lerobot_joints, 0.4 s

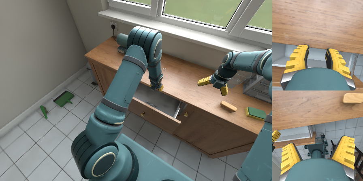R joints -23 46 -22 83 -5 55 11, 623 -110 197, 0 0 -100, 0 -100 0, 87. L joints -12 55 -23 103 -12 2 10, 615 193 21, 37 0 -93, 0 -100 0, 45. Torso joints 112. Camera 73 39 700, 51 32 -80, 53 -85 0
{"right_j1.pos": -23.2, "right_j2.pos": 46.5, "right_j3.pos": -21.5, "right_j4.pos": 83.3, "right_j5.pos": -5.4, "right_j6.pos": 55.2, "right_j7.pos": 10.9, "right_grip.pos": 100, "left_j1.pos": -11.7, "left_j2.pos": 54.8, "left_j3.pos": -23.0, "left_j4.pos": 103.0, "left_j5.pos": -12.4, "left_j6.pos": 2.5, "left_j7.pos": 10.0, "left_grip.pos": 52, "t1.pos": 111.6}

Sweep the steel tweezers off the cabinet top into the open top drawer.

{"right_j1.pos": -23.2, "right_j2.pos": 46.6, "right_j3.pos": -21.5, "right_j4.pos": 83.2, "right_j5.pos": -5.4, "right_j6.pos": 55.2, "right_j7.pos": 10.9, "right_grip.pos": 100, "left_j1.pos": -11.8, "left_j2.pos": 46.4, "left_j3.pos": -19.2, "left_j4.pos": 98.8, "left_j5.pos": -11.6, "left_j6.pos": 32.7, "left_j7.pos": 7.5, "left_grip.pos": 98, "t1.pos": 111.7}
